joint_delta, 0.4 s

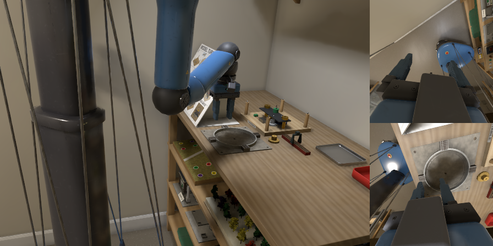R joints 11 -13 123 0 -110 -51, 343 -268 957, 0 0 -100, 64 -77 0, 42. L joints 38 -3 116 0 -114 -38, 338 416 974, 0 0 -100, 0 -100 0, 94. Torso joints 802. Base. Camera -678 -551 1367, 85 36 -39, 40 -92 4

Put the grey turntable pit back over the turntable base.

R469435485501579533500 L500500500500500500500 B500500500
